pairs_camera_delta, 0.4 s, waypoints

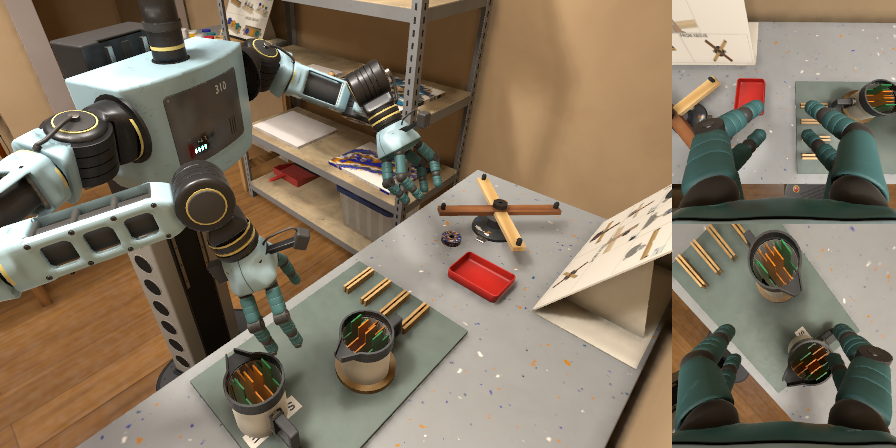R -78 127 609, 35 73 59, 10 60 -80, 102, tips 19 -59 131, 19 59 131, -19 59 131, -19 -59 131. L 161 -66 782, 46 88 9, -71 43 -55, 42, tips 19 29 131, 19 -29 131, -19 -29 131, -19 29 131. Base. Camera 663, -2 -80 -60

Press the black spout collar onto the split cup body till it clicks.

done
